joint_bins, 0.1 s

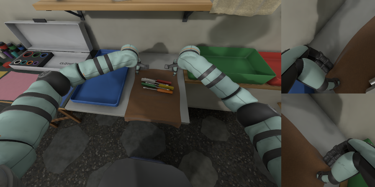R joints 71 32 -41 81 59 -94 77, 673 -104 13, 1 0 -100, 100 0 1, 24, tips 12 22 105, 17 59 106, 3 57 105. L joints 80 43 -61 85 67 -84 87, 663 111 13, 1 0 -100, -100 0 -1, 23, tips 13 -21 104, 18 -58 105, 3 -56 105. Torso joints 141. Base. Head 9 41. Camera 212 13 455, 54 11 -83, 14 -99 -4

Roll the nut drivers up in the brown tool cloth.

128 128 128 128 128 128 128 43 128 129 128 128 126 128 128 126 128 128 128 128 129 128 128 128 49 128 126 128 128 129 128 128 130 128 128 128 128 128 128 128
